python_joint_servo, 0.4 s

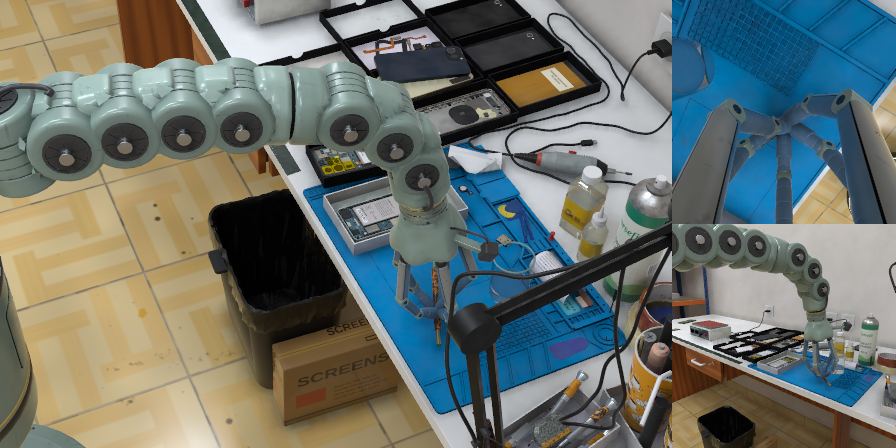R joints 36 26 -11 5 3 24 -171, 673 -243 39, 18 -7 -98, -89 40 -20, 6, tips 0 2 189, 8 -2 188, 6 8 189, -9 12 192, -8 -2 192. Torso joints 54. Camera 134 -1015 1158, 30 62 -72, 91 -41 3
arm.servo_j([0.633, 0.451, -0.189, 0.079, 0.057, 0.420, -2.986])
arm.gripper.move(0.006)
arm.move_thumb(0.000, 0.002, 0.189)
arm.move_index(0.008, -0.002, 0.188)
arm.move_middle(0.006, 0.008, 0.189)
arm.move_ring(-0.009, 0.012, 0.192)
arm.move_little(-0.008, -0.002, 0.192)
torso.move(0.054)

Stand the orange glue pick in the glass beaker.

arm.servo_j([0.643, 0.373, -0.251, 0.149, 0.001, 0.354, -2.984])
arm.gripper.move(0.014)
arm.move_thumb(0.000, 0.015, 0.182)
arm.move_index(-0.009, 0.003, 0.180)
arm.move_middle(-0.006, -0.007, 0.180)
arm.move_ring(0.008, -0.010, 0.179)
arm.move_little(0.019, 0.006, 0.178)
